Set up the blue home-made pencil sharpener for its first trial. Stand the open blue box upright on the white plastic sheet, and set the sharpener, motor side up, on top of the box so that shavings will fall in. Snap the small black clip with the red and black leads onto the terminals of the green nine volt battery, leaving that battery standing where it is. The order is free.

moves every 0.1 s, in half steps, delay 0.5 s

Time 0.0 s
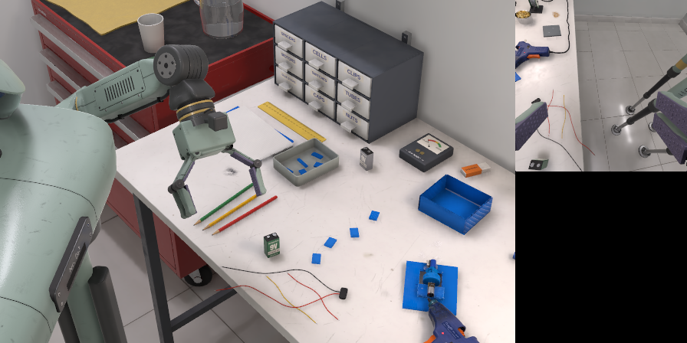C540 R484711482529568433414488451120e394719544

hold
R527508510510498501500
R567520527524494503500
R596528537534490505500
R601528542538488503500
R599528542538488503500
R603528542540488501500
R603528542540486501500
R599528542538486499500
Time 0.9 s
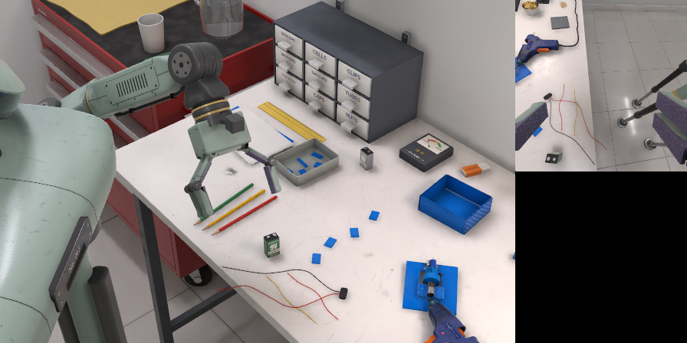C540 R496714487529578444416493446120e403711545

R599526542538488499500
R603528542538488499500
R601526542538486499500
R601526542539486497500
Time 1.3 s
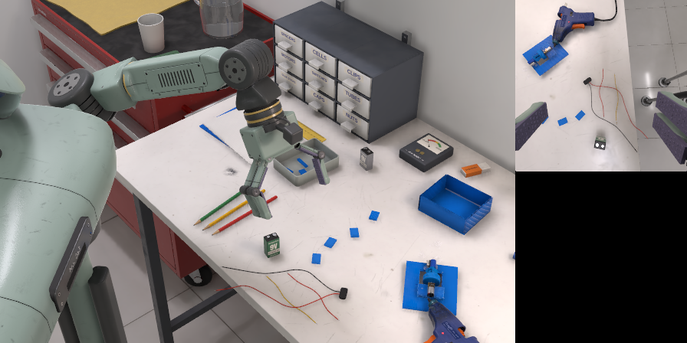C540 R518721496530591470420507440120e420696544

R573518530529490496500
R534508515
hold
R500500502502500498500
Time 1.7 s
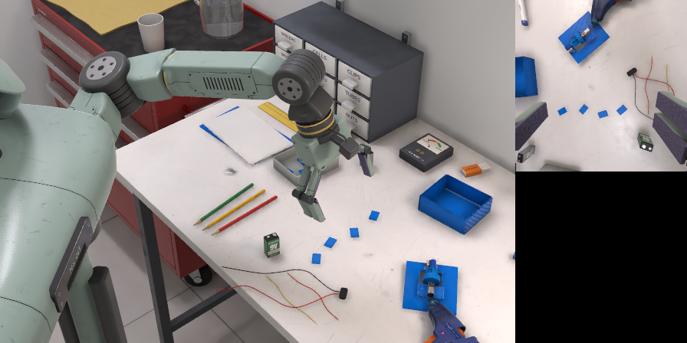C540 R539727505530595498426523437120e438686537

R500500500
R500482500
R500452500500498500495
R504442503498494500500
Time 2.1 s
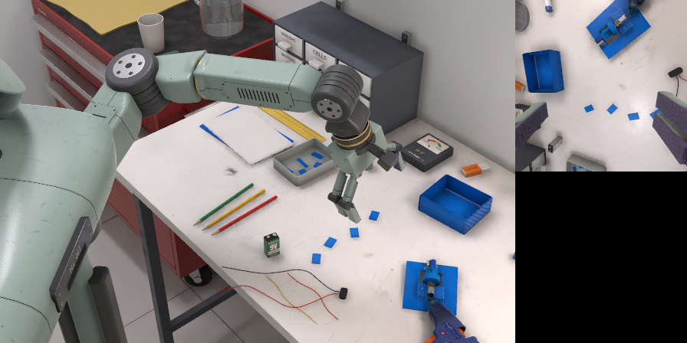C540 R549729509531594512429531438120e446683533

R509456507496484497483
R518480519495470495500
R525506528491456493480
R530524534489446490500
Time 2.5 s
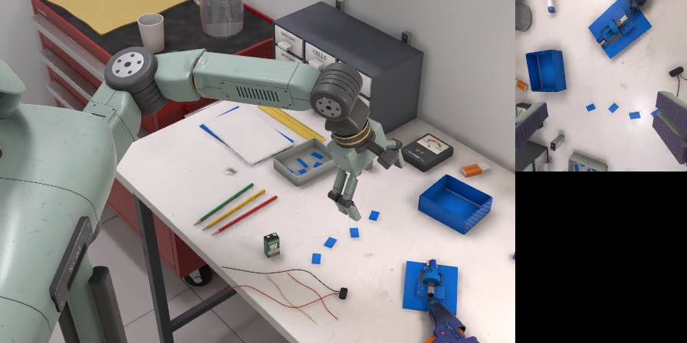C540 R549724509532594512429532437120e446681533

R533534539487438490477
R535538539487436488500
R537538539488436486478
R535538541488436484500e525526495
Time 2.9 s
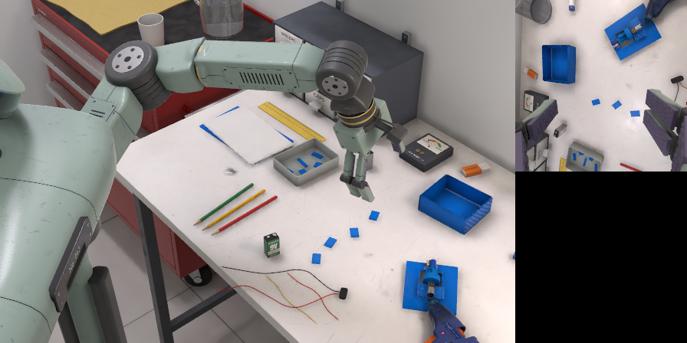C540 R552719513532594515445531423099e448678530

R535538539488438484476
R537540539486436482500
R537538539488438482480
R535538539488442482500
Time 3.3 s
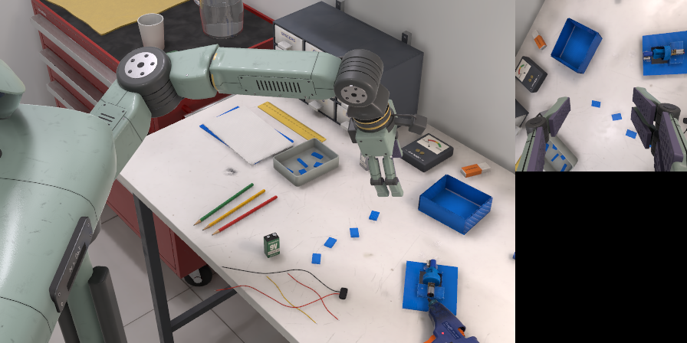C540 R560727521531593521489525404073e453681529

R535536539489444480487
R537536541492452483500
R539536542494462487500
R542536544495474491500
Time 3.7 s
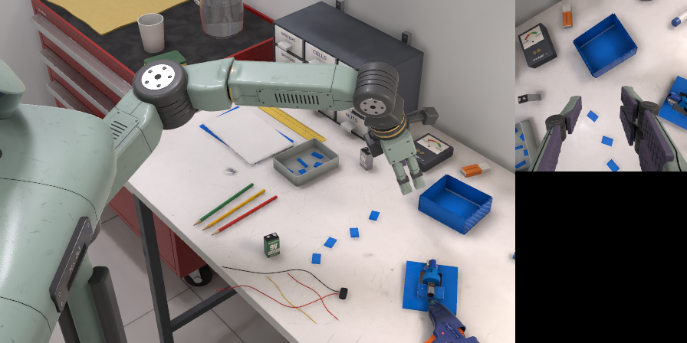C540 R567735530531591526536515408044e459687527

R544532544
R534522533
R514510516
hold
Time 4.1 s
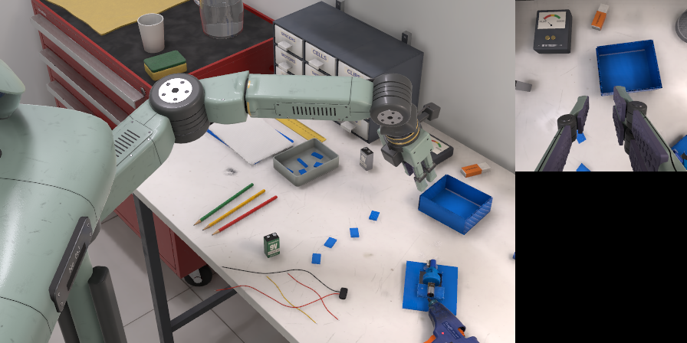C540 R575743539531590531568503426031e466693523

hold
hold
hold
R506518503
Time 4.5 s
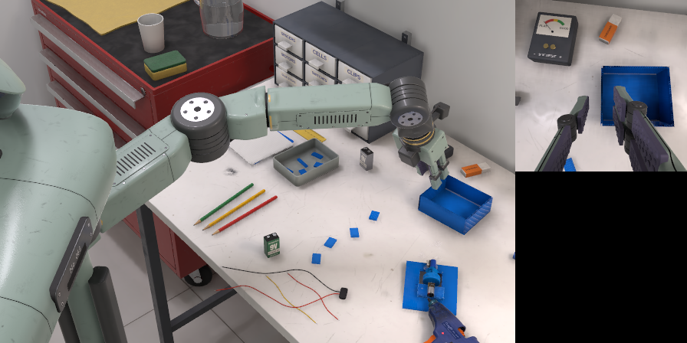C540 R582748546530590532571501430031e473698518

R509538505
R509548505498500500500
R509544505
R507536505
R505530505
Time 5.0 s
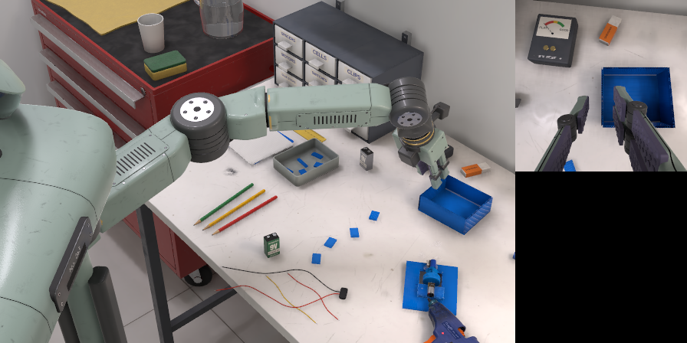C540 R582748546531590532571501430031e473698518

R503516505
hold
hold
R500498500500500500469
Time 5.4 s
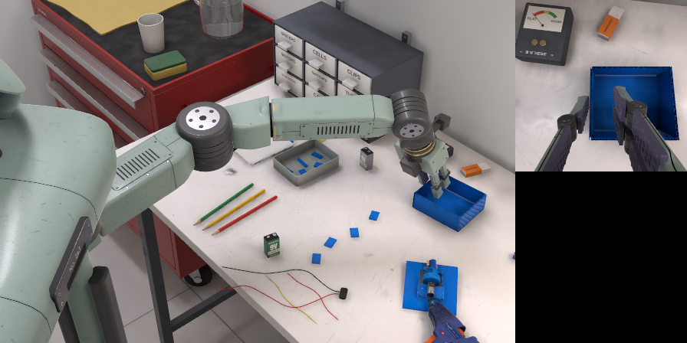C540 R584758547531590531571500430031e475703517

R500500500
hold
hold
hold
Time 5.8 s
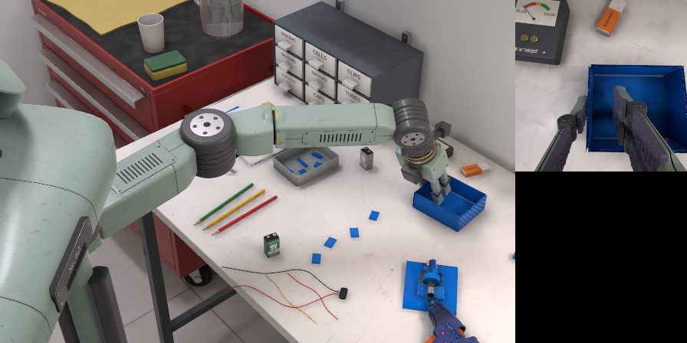C540 R584761548531590531571500430031e476705517

hold
hold
hold
hold
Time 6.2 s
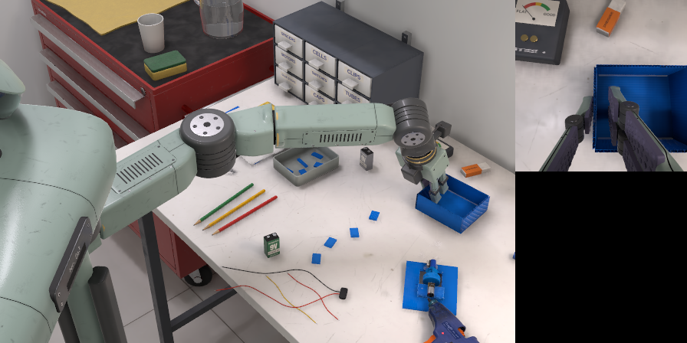C540 R584761548531590531571500430010e476705516

hold
hold
hold
R493468495
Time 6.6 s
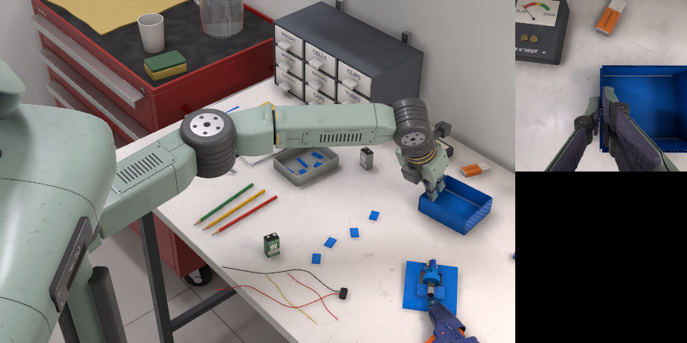C540 R584761548531590531571500430002e476705516

R485436490
R474426498
R462438513500502500500
R443452535
R424464552498504502500
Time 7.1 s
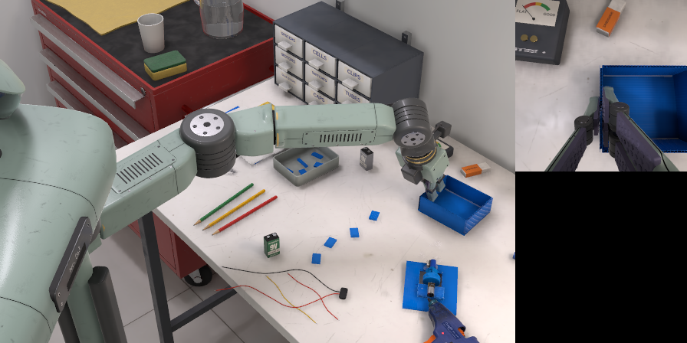C540 R584759547531590531571500430002e475703517

R414472565498506502500
R412480567498506500500
R408486568500504500500
R410490567500504502500
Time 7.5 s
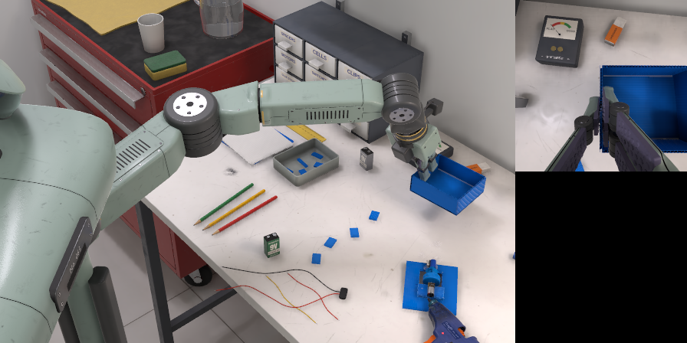C540 R575745550532589532570500429002e466695524

R410494568500506502500
R410496570
R410498568498504500500
R408500570500506500500
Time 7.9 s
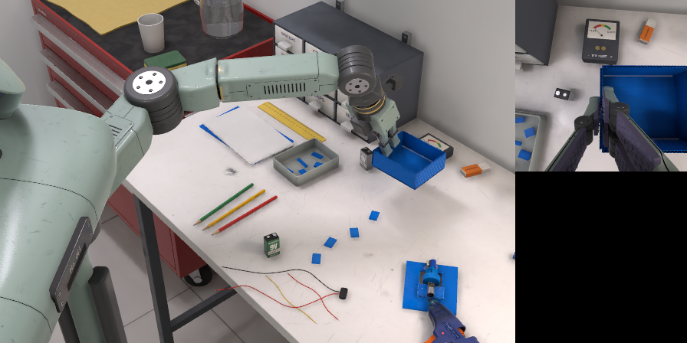C540 R556740563533589530568500426002e446692536

R410502568500506500500
R408502568500504502500
R410502567500504502500
R410504567500506500500
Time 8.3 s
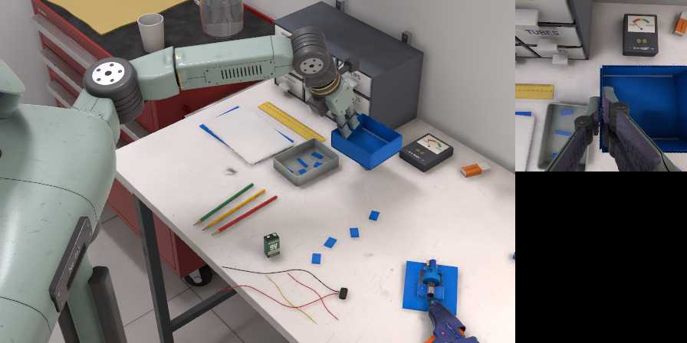C540 R537739578534590529565500424002e428692542

R410506568
R408508570500504500500
R410510568500506502500
R410516567
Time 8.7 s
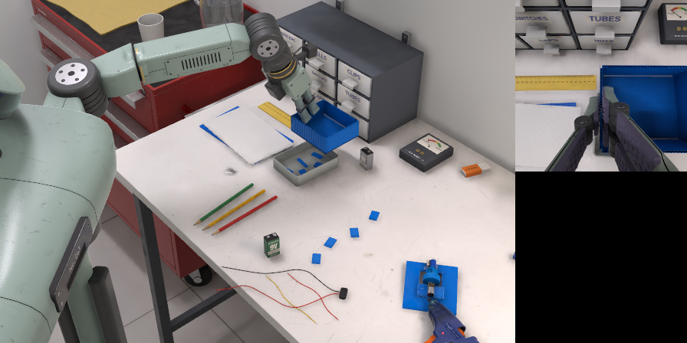C540 R517739592535590528562500421002e411694544

R419522562500504500500
R428530555500504500500
R450546538
R473558521
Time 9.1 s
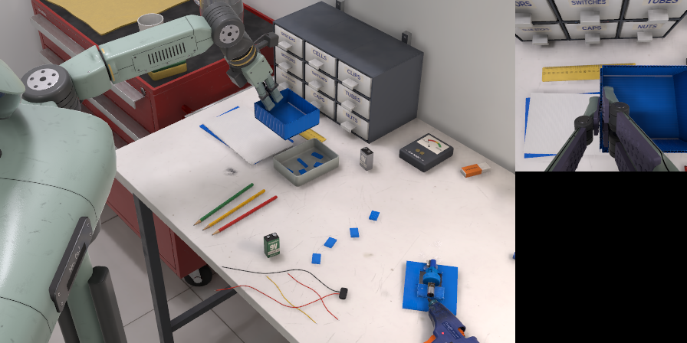C540 R497741607536590526558500419002e399697544

R491542507
R498514502
hold
hold
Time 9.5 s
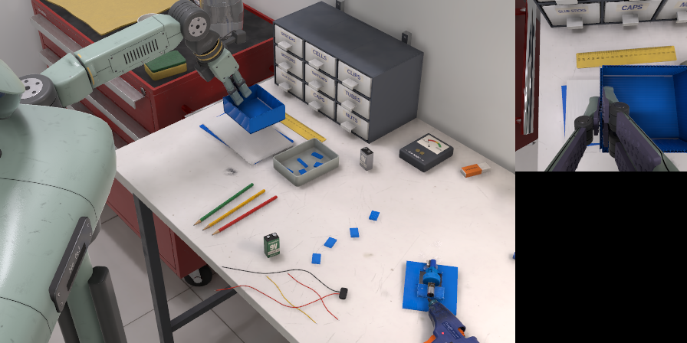C540 R482747618537590524556499417002e392703544

R494520501
R490536503
R492536503
R498524502500500500520
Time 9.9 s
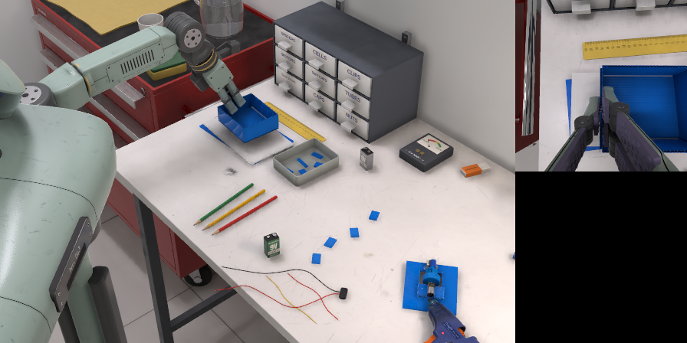C540 R481753619536590525556500417002e392705544

R500512500
R500504500
hold
hold
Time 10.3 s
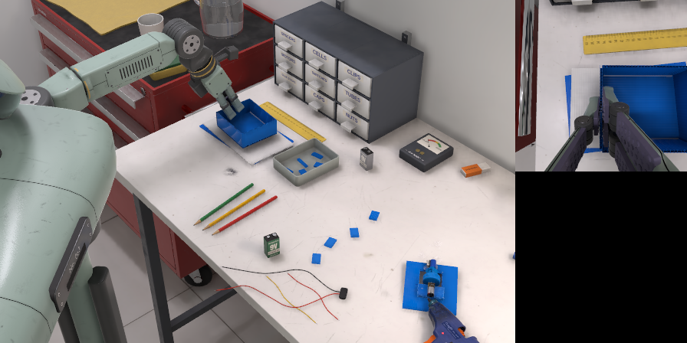C540 R480758619536590525556500417002e390708544

hold
hold
hold
R493470495
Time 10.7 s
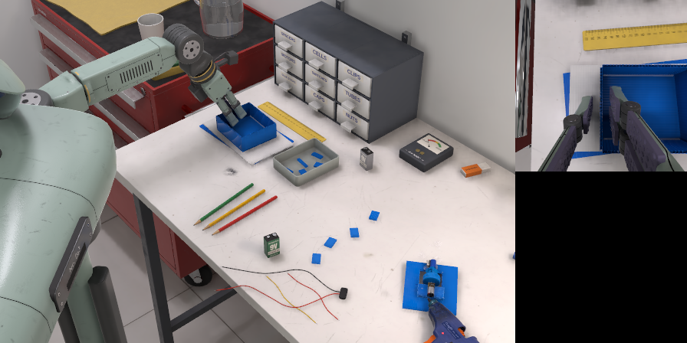C540 R480760619536590525556500417026e390709544

R487440490
R491426481500498502500
R504436468499496504507e493466495
R527452449501492508500e505464497
R546464432502488512513
R557474419502484512500
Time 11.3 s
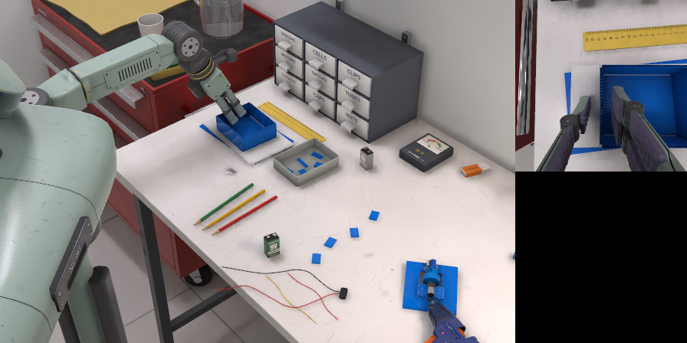C540 R478754618536590525557500418026e389706543

R562480416499484510506
R562486414497484506500
R564490414496486501509
R564492412492488499500
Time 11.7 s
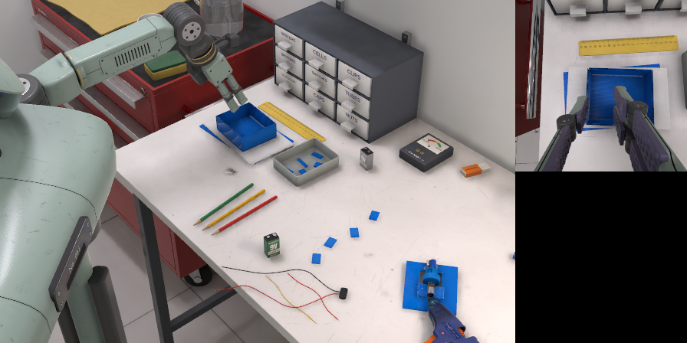C540 R483742608530591528561504421039e389697542

R565496410490488497509
R567498410491488495500
R567498410491488493509
R566500412491488491500
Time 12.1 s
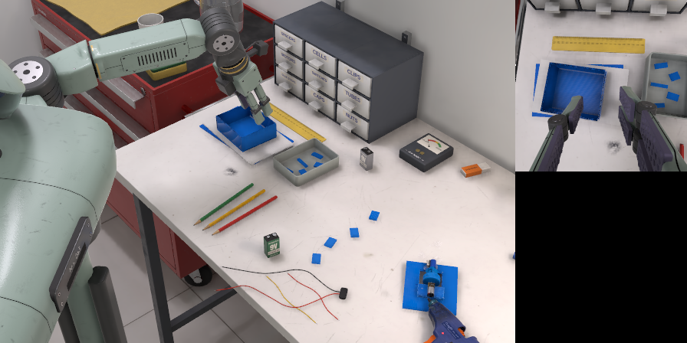C540 R497739590522593530570506429049e398690542

R564500412491488491510
R567500408489488492500
R564500412489488492509
R566500412489488492500
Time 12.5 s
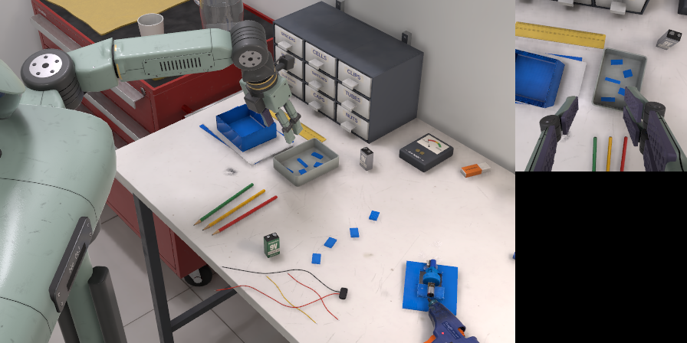C540 R511738570523594526576499435061e408687542

R567500410491488493509
R564500412491488493500
R565500410489488492509
R564502412489488494500
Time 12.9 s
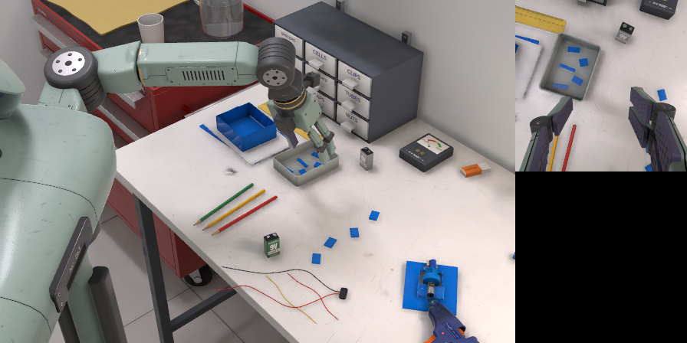C540 R525738552526594522582490443074e419686542

R567504410488488496509
R564506412488488498500e576512472
R565508410488488500510
R564512412489488507500
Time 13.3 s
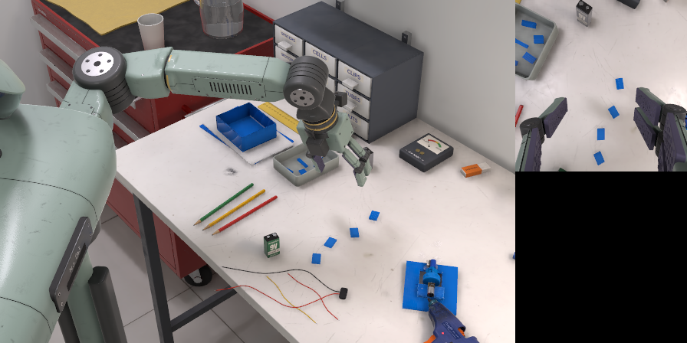C540 R539738533529594518586482452086e433686539

R562518414488486513509
R560524417487486520500
R558532417486486526507
R550540426486488526500
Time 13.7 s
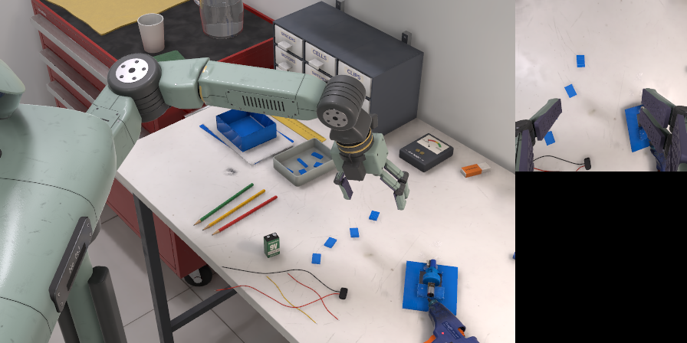C540 R554739514528595512590478462098e450687533

R543548437489490525500
R525560463494494515500
R513566482499498506500
R504542499
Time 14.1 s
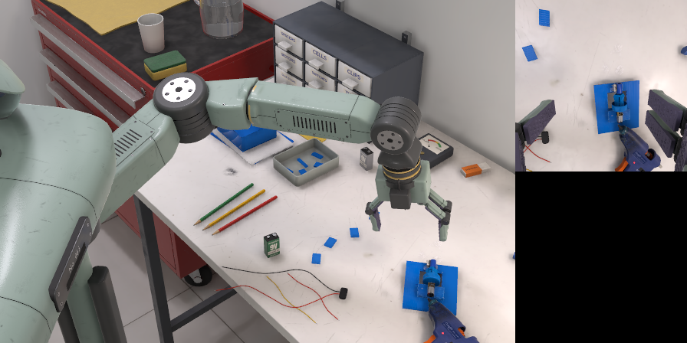C540 R567745496513599505596489474110e472691517

hold
R500498502
hold
R500504500500500500497
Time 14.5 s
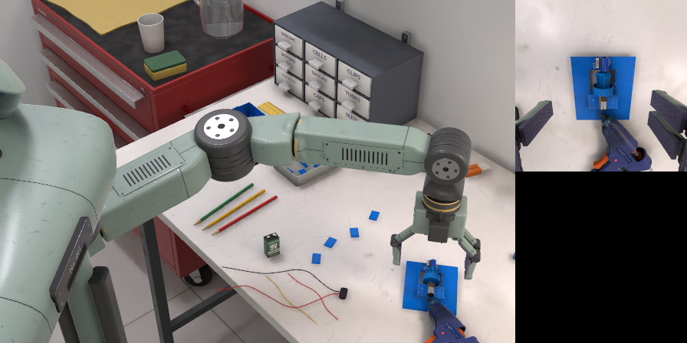C540 R573757486500600500598500479112e485698504

R500520500
R500538500
R500540500
R500530500
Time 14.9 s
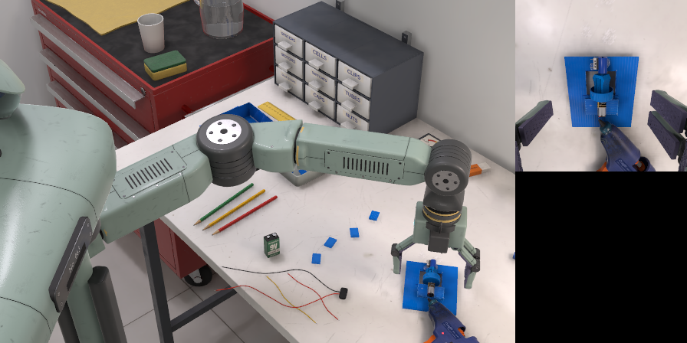C540 R573759486500600500598500479111e484699504

R500514500
hold
R500500500
R500500500498500500476
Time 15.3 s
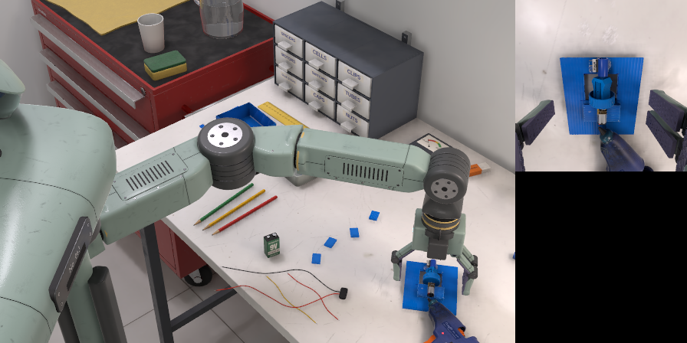C540 R573765486500600500598500479109e485702505

hold
hold
hold
hold
hold
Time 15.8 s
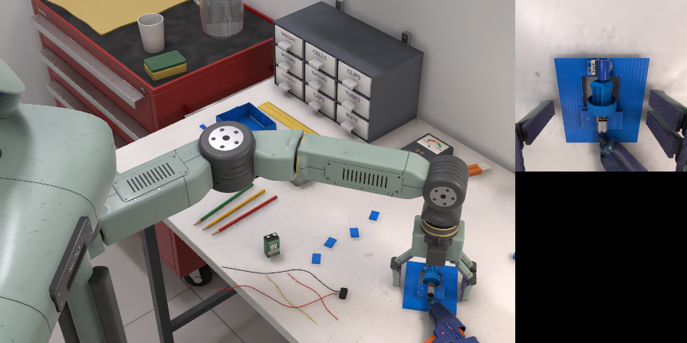C540 R573767486500600500598500479109e485703505

hold
hold
hold
hold
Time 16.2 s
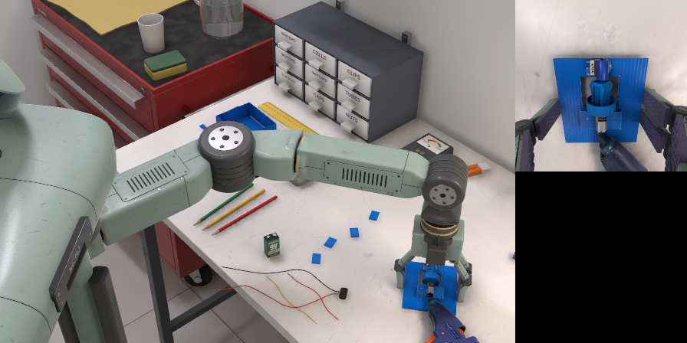C540 R573767486500600499598500479094e485703505

R504500517
R508494531
R507478535
R507458525
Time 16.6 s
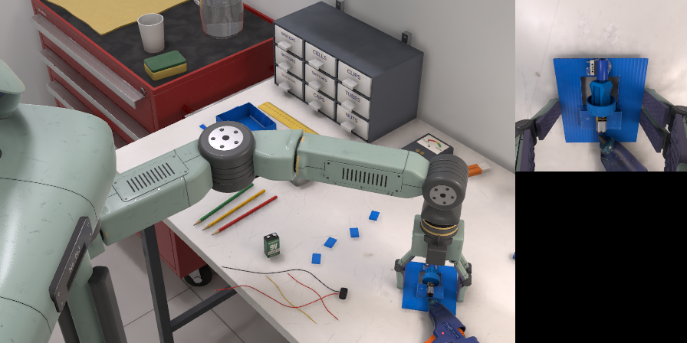C540 R573766486500600499598500479093e485703505

R504440519502498500500
R499428520502498498500
R488430531505496491500
R475434547506492483500
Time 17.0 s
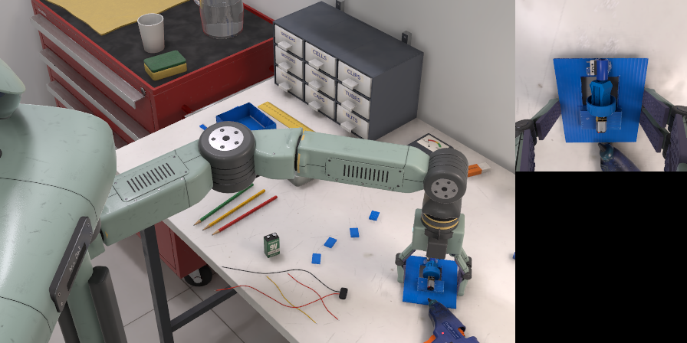C540 R574765491500600499598500479093e485703505

R459444563507488475500
R447450578510484469500
R438460582508482471500
R438466584505482476500
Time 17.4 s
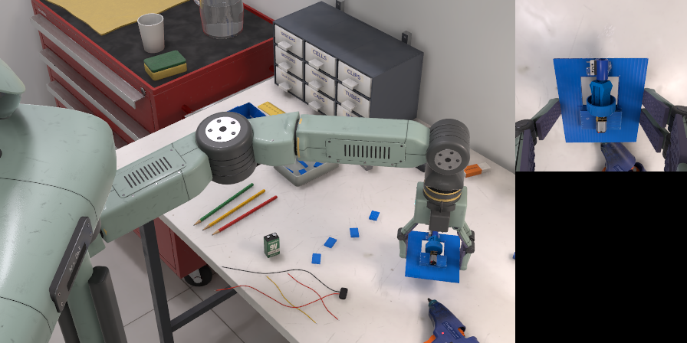C540 R574751496503600502598497481093e482696507

R438478584504484484500
R436484584503484490500e417494543
R433490590503482494500e420500538
R436494588503482496500
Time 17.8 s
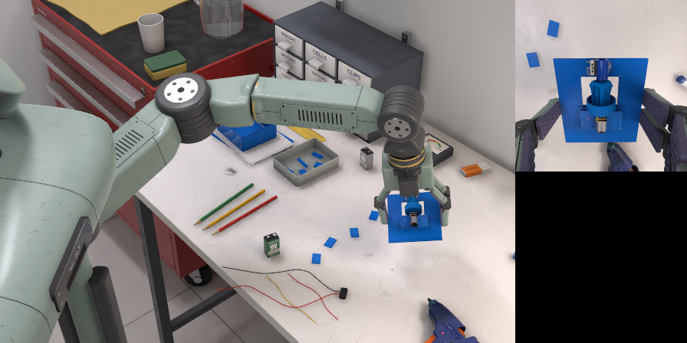C540 R563740512523597510597477490093e461687526

R436498588502482500500
R431498590500482502500
R432500588500482502500
R431500590502482500500
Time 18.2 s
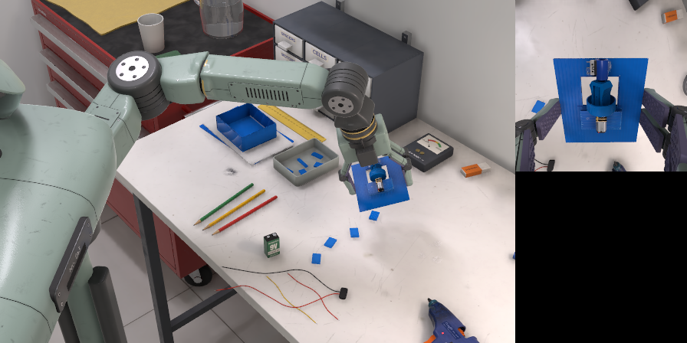C540 R549736530531594516595468502093e441685536

R431500592502482500500
R433500590500482502500
R431502592500482502500
R434502588500482502500
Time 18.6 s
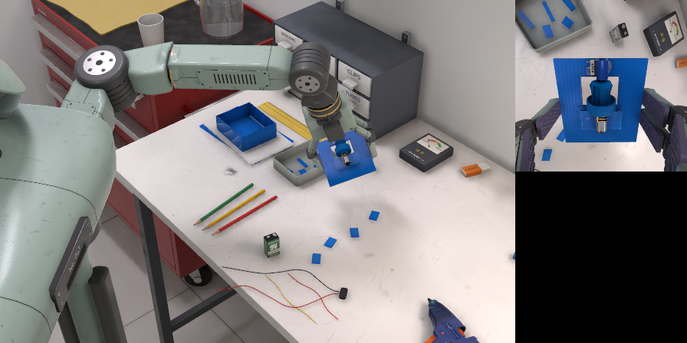C540 R535735549529594521594468514093e427685540

R434502586498482502500
R434504588494482503500
R436506584489484505500
R436506582485484508500
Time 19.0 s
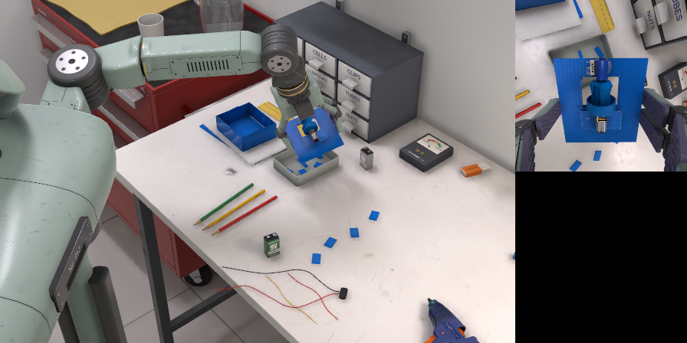C540 R520736568525594525591469527093e415685542

R439508578476484511500
R439512576470486514500
R446518567470488514500
R454524558474488513500
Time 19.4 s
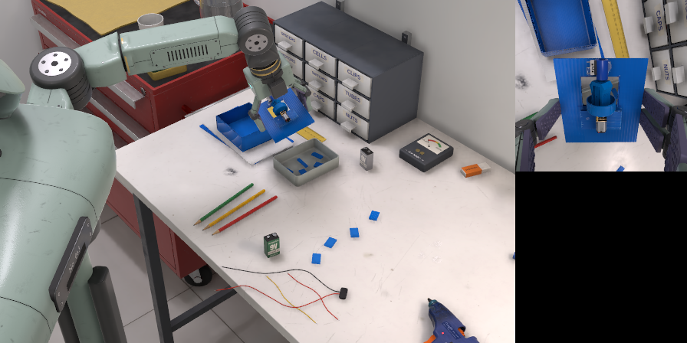C540 R505736587520595523588472540093e408687543

R468540540483492510500
R483556520491496507500
R493544507
R499518504500500502500
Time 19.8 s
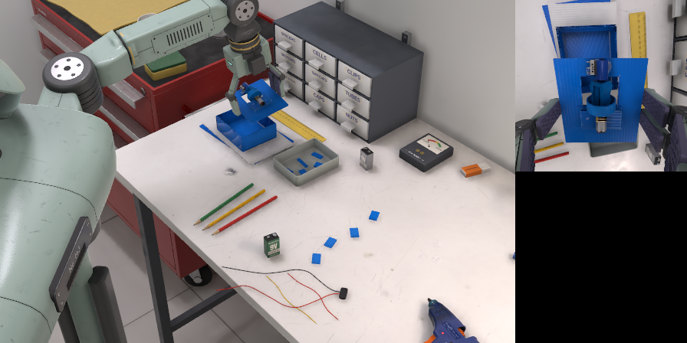C540 R492739603510599504585489552093e418691543

hold
hold
R502518500
R504534501
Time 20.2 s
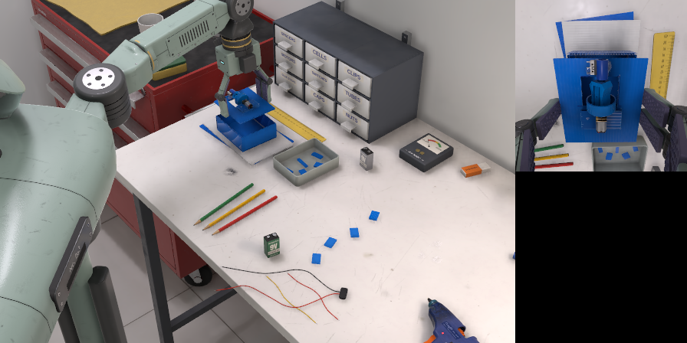C540 R487748608505600494583499556093e426697543

R504536499
R502522500
R500514500
R500512500
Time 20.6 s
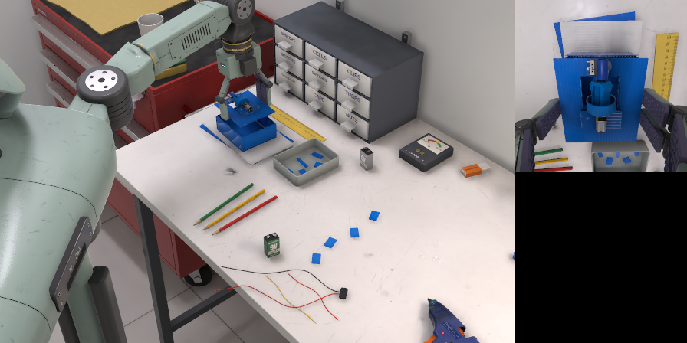C540 R488750609505600494583499556093e427698543

hold
R500508500
hold
hold
